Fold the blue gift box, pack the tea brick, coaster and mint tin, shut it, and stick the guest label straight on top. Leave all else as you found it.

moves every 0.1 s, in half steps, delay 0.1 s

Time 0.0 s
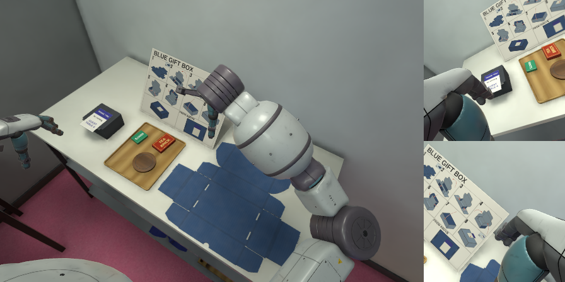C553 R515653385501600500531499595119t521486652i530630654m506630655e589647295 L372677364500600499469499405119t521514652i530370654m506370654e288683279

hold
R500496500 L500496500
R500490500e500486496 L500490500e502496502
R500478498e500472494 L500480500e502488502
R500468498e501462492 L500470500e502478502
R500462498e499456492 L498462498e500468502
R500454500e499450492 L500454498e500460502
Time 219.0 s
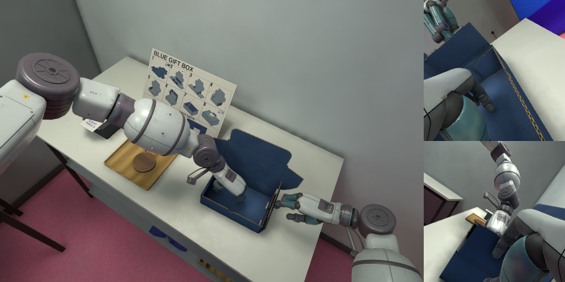C553 R571698325456587522423451540023t521527653i522588654m509554593e590656200 L531721346503600507409500541045t522489654i522401655m508446593e413604358

R454526531498500498500
R462536525496500494500i499503501e493506514 Li500505500
R470538522493500487500 Li500504500
R481538515489500481500i499504501 Lt503491499i500503500
R487532513488500475500 Li500503500
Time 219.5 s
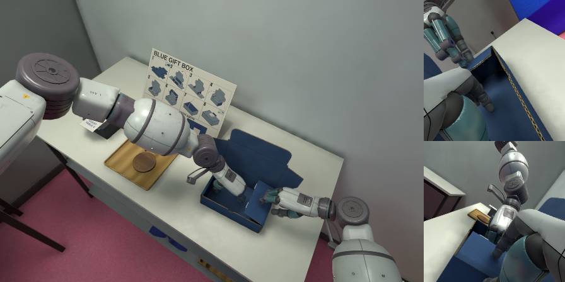C553 R561704331462590519420457541024t521527653i522588655m509554593e588659204 L531721346503600507409500541045t522488654i522400655m508446593e413604358

R491528511484500469500i499502500 Li500502501
R493522512484500471500 Lt504491500
R497516508489500481500 Li500502500
Li500501500
Rt500501500i499500500
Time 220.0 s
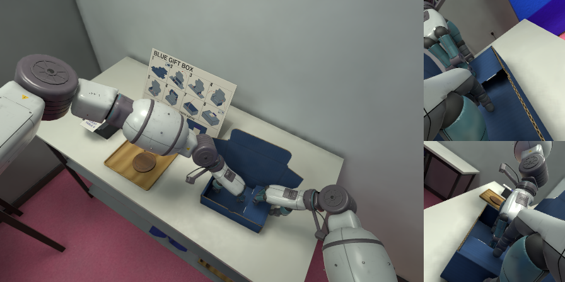C553 R559709331482598509413480545025t521527653i522590655m509554593e590654208 L530721347504600507409501542044t522487653i522399655m508446593e412605358

R504506504i500499500 Lt504492501
R502508506498500498500t500501500 Li500500501
R500514506493502487500i500498500
R495520508487502479500t500501500
R493522508486502475500 Li499499500
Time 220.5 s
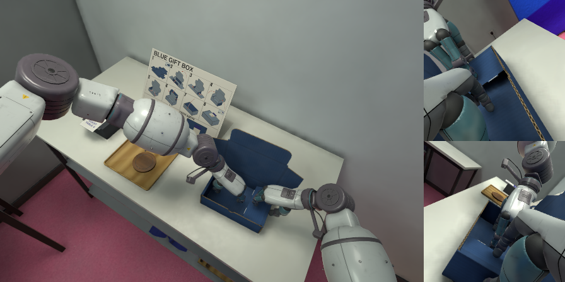C553 R559710331487599507412486546024t521527653i522589655m509554593e590653209 L530721347503600507409500542044t522487653i522399655m508446593e412604358

R495522508488500477500 Lt504493500
R498518506491500487500t500502500 Li499498500
R502512506496500496500i500500499 Lt504494500
hold
Li500498500
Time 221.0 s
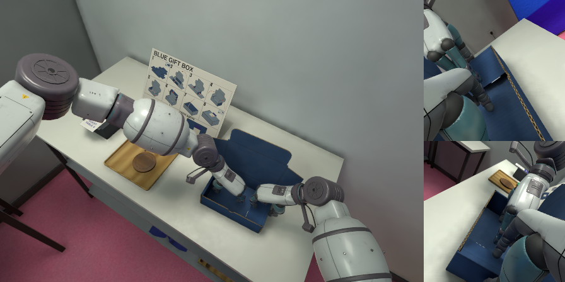C553 R559712332500600500412500547024t521527654i522588654m509554593e591651213 L530721347503600507409500542044t522486653i521399655m508446593e412604358

Rt500503499 Li500497500
Rt501511498i501494499m500500499 Lt504495500
R506510504t502524494i503480496m500500496
R508512503t503536489i505468490 Li499497501
R508510503t503537488i505468489m500500496 Li499496501
R506508504t504536487i504477491m500500496
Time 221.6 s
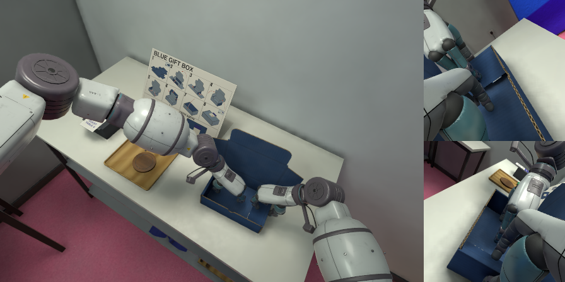C553 R560713331501600500412501547012t522533652i524576652m509555590e591651212 L530721347503600507409500542044t522487653i522399654m508446593e412604358

R502508506t504534488i503484495m500500496
R504508504i503484494m500500496 Lt504495501i499494500
R506510504t504532488m500500496 Li499494500
R506512504i503481492m500500496 Li499494500
R508514505m500500496 Li499494500
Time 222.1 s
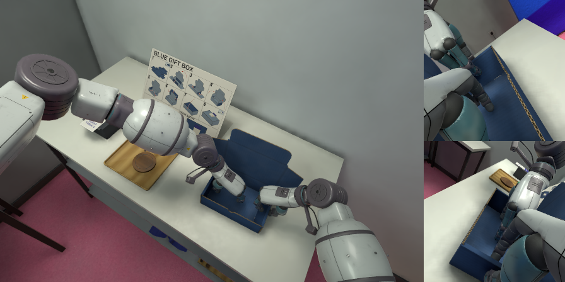C553 R561713330501600500412500547003t522540652i525572651m509555584e591650212 L530721347503600507409500542044t522486653i521398655m508446593e412604358

R508514505 Li499493500
R508514505m500501497
Lt503498500
hold
Li499493500
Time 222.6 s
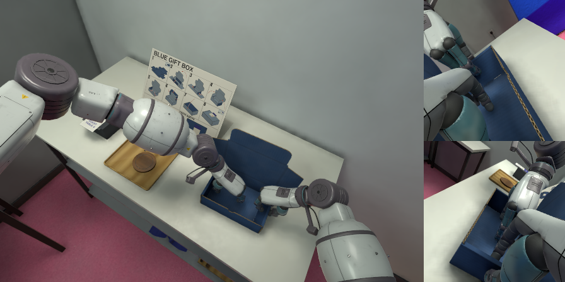C553 R562713330500600500412500547003t522541651i525573652m509556579e591651212 L530721347503600507409500542043t522485653i521398655m508446593e413604358

Lt503499501
hold
Lt503500501
hold
Rt505529488 Li499492500
Lt503501500
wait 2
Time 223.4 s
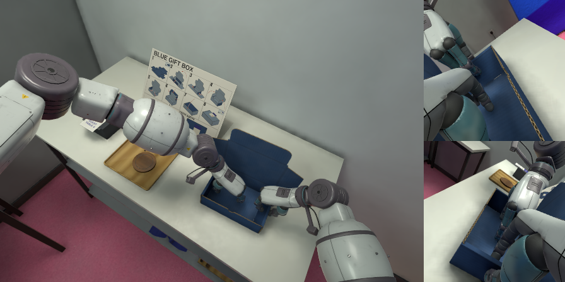C553 R562713330500600500412500547003t522541651i525573652m509556579e592651212 L530721347503600507409500542044t521486653i521398655m508446593e413604358

R510514503505500514500 Lt503501500i499491500
R512512501512500527500e496520478 Lt503502501
R514512501518500533500e492526473
R512512503518500533500
R510512505510500523500t505526489i503477490 Li499490500
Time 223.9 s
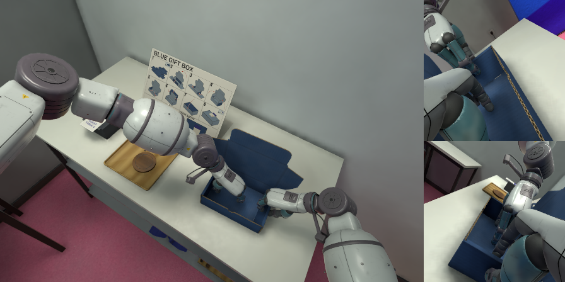C553 R562713330482598509413480546001t522543651i525575653m509556578e591654208 L530721347503600507409500542044t521486653i521399655m508446593e412604358

Lt503502500i500489500
Rt506524491i504475489
Li500488499
Lt503503500i499488499
R502510506 Li499488499
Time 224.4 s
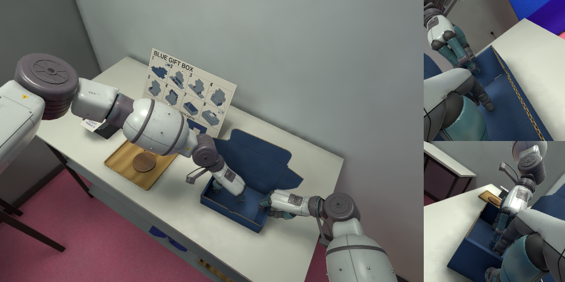C553 R563713330476596512415473545001t523544650i526575653m509556578e589656206 L530721347503600507409500541046t522486653i522395655m508446593e412604358

hold
Li499493500
Lt502502501i499494500
L496544502i499495500
hold
Li500496501
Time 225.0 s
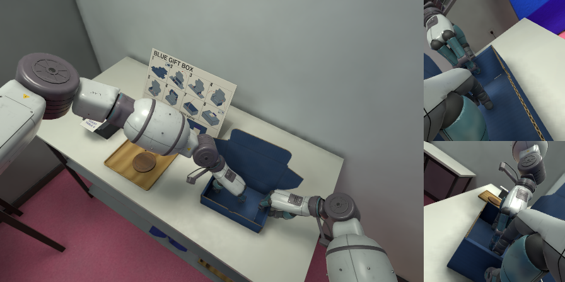C553 R563713330476596512415473545001t523544650i526575653m509556578e589656206 L530721347503600507409499542047t522487653i521394654m508446593e413604358

Li500497501
hold
Li500497500
hold
R502506506502500502500 Li500498500
R502502506
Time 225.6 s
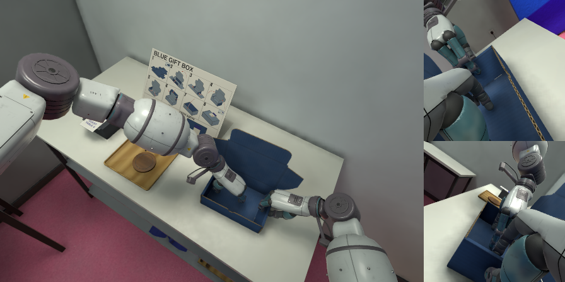C553 R563713330476596512415473545001t523544650i526575653m509556578e589656206 L531721347503600507409500542047t522488653i521395655m508446593e413604358

R502498506502500504500
R502496506t506524491i502474489 Li500499500
Rt506528489i503470487
hold
R501496508t508529489i505472488
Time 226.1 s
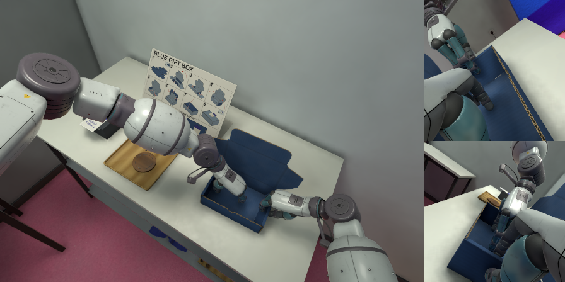C553 R563713330475596513415472545001t522543651i524574653m509556578e589657206 L531721347503600507409500542048t522488653i521395655m508446593e413604358

Lt502500501
Li499500500
Ri502471486
R500500504t505527490i501474488
R498506506495500492500t505520493i500480491
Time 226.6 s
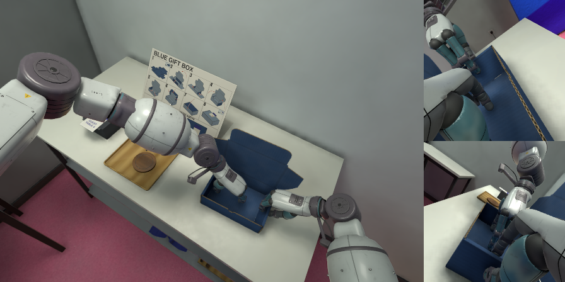C553 R563712330475596513415472545001t524543652i527574654m509556578e589656206 L531721346503600507409499542048t522489654i521396654m508446593e413604358

R495512508487500479500t505514496i499487495 Lt502499500i500501500
R494518506484500473500t503509498i496490496
R495526508484500473500t503507498i499494498
R495534508482500473500t503506499i500497499 L492546503
R498538506482500473500t502506499i499499500 L494548504t503499501i501503501
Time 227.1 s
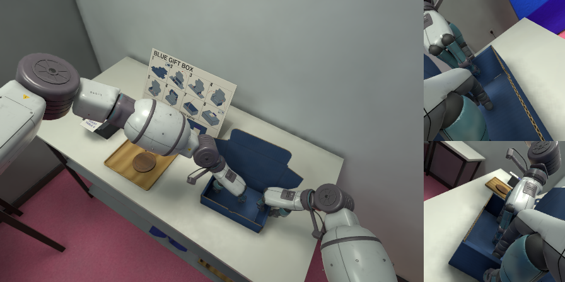C553 R562713330494600504412493547003t524541652i525573653m509556578e591652209 L531721346503600508409499541047t522488653i521395654m508446593e414604358

R500538504487500483500t499505499
Rt498505499i500498500 Li501503501
Ri500498500 Lt503498500
Rt498505499 L492546503i501503501
Ri500498500 L492544505i501504501
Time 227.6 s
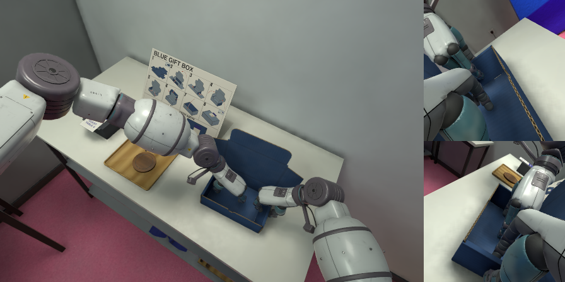C553 R562715330504600497412505547006t523540653i524576654m509556578e591650214 L531721346503600508409500541048t522489653i521396655m508446593e414604358

Rt499504499m500500501 Lt504497500
Rt500507498i501495499m500500502 L494544504i502504500
R506516504t502518494i503484495m500499503
Rt503530488i505472489 Lt503497501i502505500
R506514502t503534486i505469487m500501500
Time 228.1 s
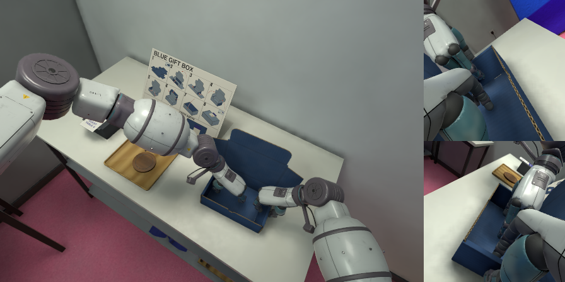C553 R562715331504600497412505547005t523541653i524576654m509555581e591650214 L531721347503600507409500541048t522488653i521395655m508446593e413604358

R506512502500500500500i505469486m500501498 Li501506500
R508510501505500508500t503533486 Lt503496501
R508506499509500521500i502468486
R508504497512500529500e496518474
R506500498516498531500 Li501506501
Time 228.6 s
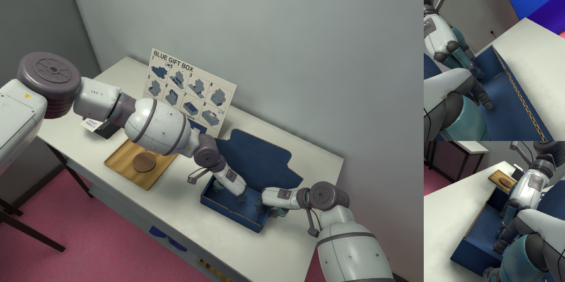C553 R563715331495600503412494547001t525543652i526573653m509556579e591652211 L531721347503600507409499541048t523489653i522396654m508446593e414604358

R506496500516498531500i504474488 Lt503494501
R506496500514500531500t503534486i504477489
R506496502511502521500 Lt502494500i500506500
R502496504 Lt502494500
Ri505474488
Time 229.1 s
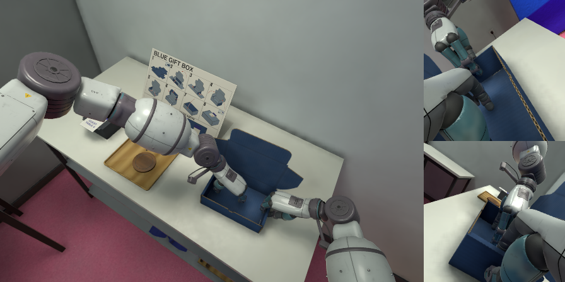C553 R563715330474595514416470545000t523545652i525569653m509556579e589658206 L531721347503600507409500542048t523489654i522397655m508446593e413604358

hold
Lt502492499
L490546501
R498498504498500500500t504529487i505476488m500500499 Li501507500
R496500506493500491500t503523491i503483492 Lt503491500
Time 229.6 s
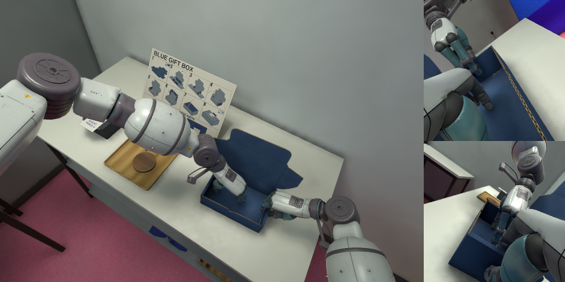C553 R563715330474595514416470545000t523545652i525569653m509556579e588658206 L531721347503600507409500542048t523489653i521396654m508446593e413604358

R493502508487500479500t503518494i502488495
R491506507484500473500t502514495i501491496 L492546501
R491510507484498473500t502512496i501493497 Li501508501
R494516506486498475500t502511497i501495498 Lt503490501
R496520506487500481500t502509498i500497499e507482519
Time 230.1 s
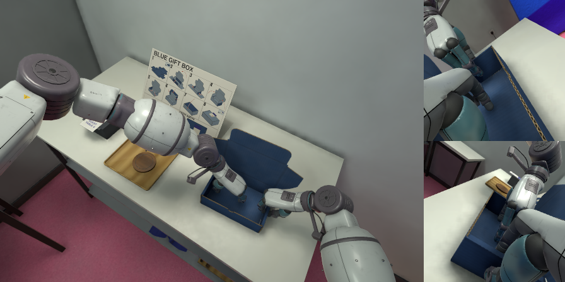C553 R563715330493600504412492547000t523544652i525569653m509556578e591653209 L531721347504600507409500542048t523489653i521396655m508446593e413604358

R496526504493500489500i500498499 Li501508500
R498534504496500496500t502508498 Lt503490501i501509500
R500542502i500499500
R500546502t499508498i500498500
R500544502i500499500m500499503 Li502509500
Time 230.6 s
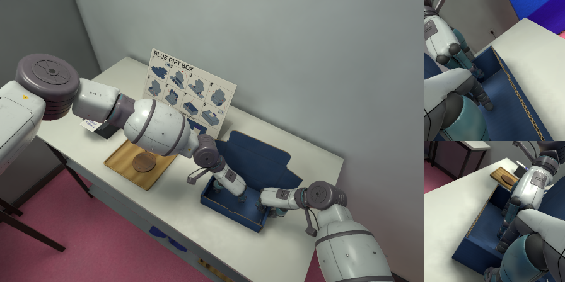C553 R563717331500600501412500547000t524543653i525569653m509557575e591650212 L531721346503600508409499541047t522488654i520396655m508446593e413604358

hold
Rt499509498 Lt505489500i503510500
L494546504
L494544504
hold
R504538500t499509497m500500503 L494542504t505489499i503511500
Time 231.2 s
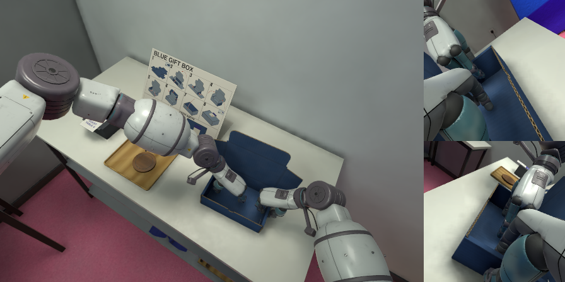C553 R562717331501600501412500547000t523541653i525568652m509556574e591651213 L531721346503600508409499541047t522488654i521396655m508446593e414604358

R504528500t499505498i500504501m500499506
R504516500t498497500i498510502m500498511
R504504500t498492500i498514502m500498516 Li503512500
R504492500t498491500 Lt504488500
R504486500m499500511 L492542501
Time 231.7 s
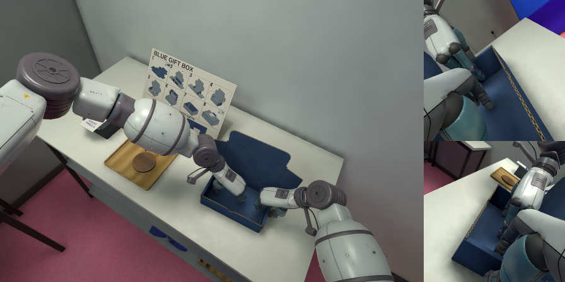C553 R562715331500600500412500547009t522537653i523579654m509553583e592651212 L531721347503600507409500541048t523489653i522395655m508446593e413604358

R504484502t500497500m499501507 Li502513500
Ri500501500m500501504 Lt503487500
R502502502 L492544499t503487500
L492546499
Lt503487500i502513500
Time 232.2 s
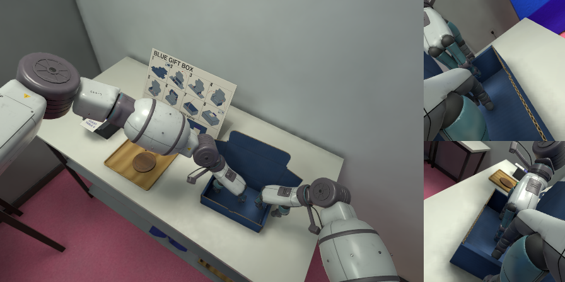C553 R563712330500600500412500547017t521532653i523584655m509555593e593649212 L531721347503600507409500541047t523488653i522396655m508446593e413604358

L492548499
Li502514500
Lt503486500
R502512502 Li501514500
hold
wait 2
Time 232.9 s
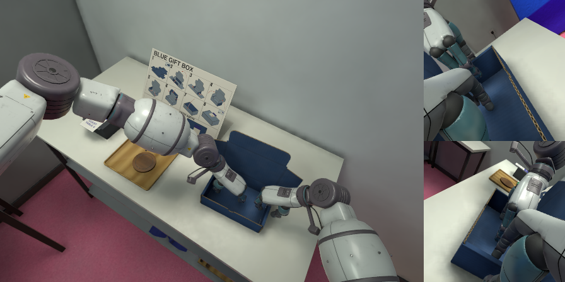C553 R562712330500600500412500547017t521532653i523584655m509555593e592649211 L531721347503600507409500541047t523489653i521396655m508446593e413604358

R514468507503504508500 Lt504485500i502514499
R531432508509508519500
R558428504514512525500e519486463
R579458496516514527500e513496455
R593474493518518529500e508506450
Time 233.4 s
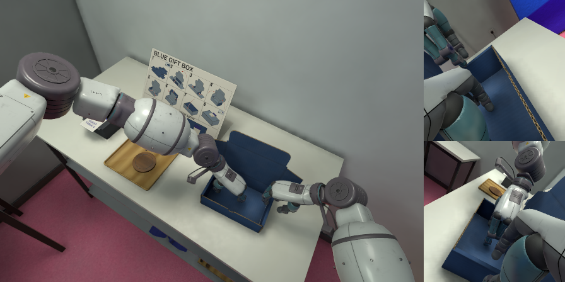C553 R567701331490599506415489551017t521532653i523584655m509555593e595647207 L531721347503600508409500541045t523488653i521399654m508446593e413604358

R599476495520520529500e503512456 Li502511500
R598480499520518527500e498514468
R594486507518518525500e495514488 Lt503485499i501510500
R580492534515516521500 Li502510500
R562500561511514515500 Li502509500
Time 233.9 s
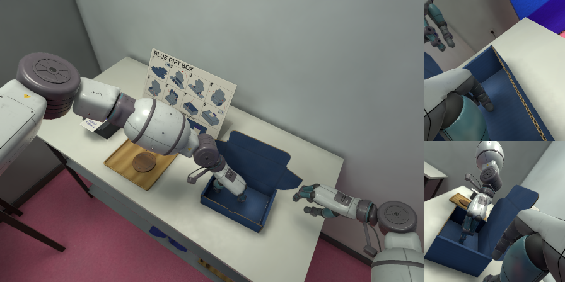C553 R590693330469592526430460559017t521532653i523584655m509555593e595649198 L531721347503600508409500541045t523488654i521399654m508446593e413604358

R531506574507510509500 L492546501t504485499
R503510570504508504500
R468512552502504502500 Li502509500
R448510526502504502500e492514493 Li501509501
R450508492502504502500
